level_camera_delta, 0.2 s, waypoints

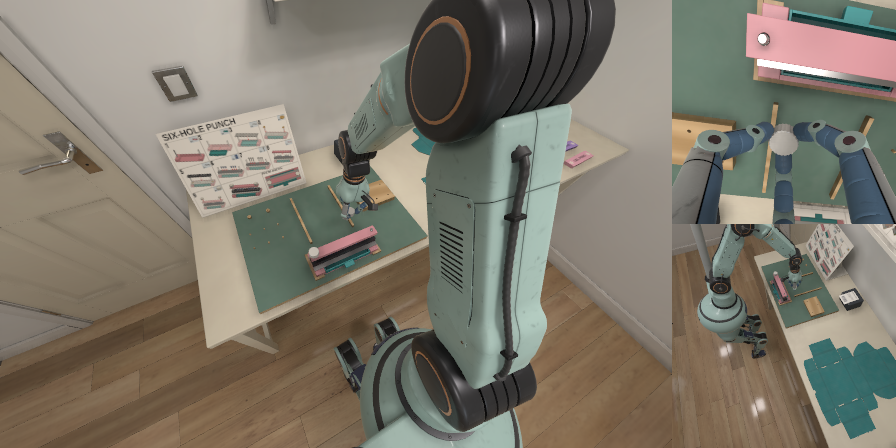R 46 575 442, -1 100 1, -100 -1 -7, 23, tips 0 -20 146, 16 9 145, -17 10 146. Base. Head -26 56. Camera 1469, 0 83 56, 100 0 0

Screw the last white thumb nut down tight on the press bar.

R519489481500451499485t500514494i483490490m517490491 B500500500
